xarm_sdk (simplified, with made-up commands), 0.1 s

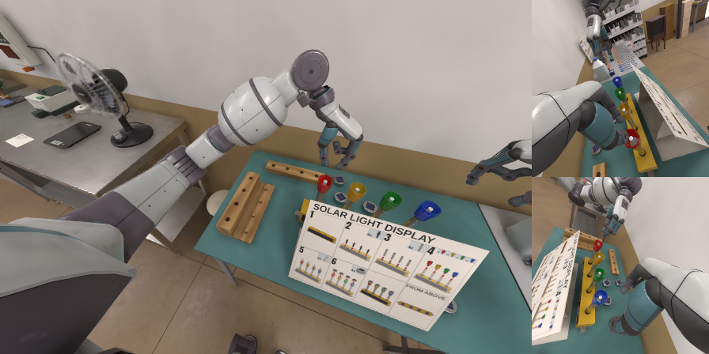R 582 -384 364, 0 0 -100, 48 88 0, 37, tips 21 19 153, 21 97 154, 9 55 92. L 582 -25 327, -17 -2 -99, -11 99 0, 8, tips 21 -38 154, 24 -78 155, 9 -54 93. Base. Camera 159 27 691, 62 23 -75, 35 -94 0
right.set_servo_cartesian([581.7, -384.4, 363.8, 179.8, 0.1, 151.5])
right.set_gripper_position(261)
right.move_thumb(21.4, 19.0, 153.0)
right.move_index(21.4, 97.4, 154.3)
right.move_middle(8.8, 54.5, 92.4)
left.set_servo_cartesian([582.1, -25.2, 327.3, -179.9, -9.9, -173.5])
left.set_gripper_position(54)
left.move_thumb(21.3, -38.2, 153.6)
left.move_index(23.8, -78.2, 155.4)
left.move_middle(8.7, -54.2, 92.8)
base.move(0.0, 0.0, 0.0)

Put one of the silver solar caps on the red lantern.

right.set_servo_cartesian([581.6, -384.4, 363.8, 179.8, 0.1, 151.5])
right.set_gripper_position(260)
right.move_index(21.3, 97.3, 154.2)
right.move_middle(8.8, 54.5, 92.5)
left.set_gripper_position(51)
left.move_thumb(21.5, -38.3, 153.6)
left.move_index(23.8, -78.1, 155.4)
left.move_middle(8.7, -53.6, 91.9)
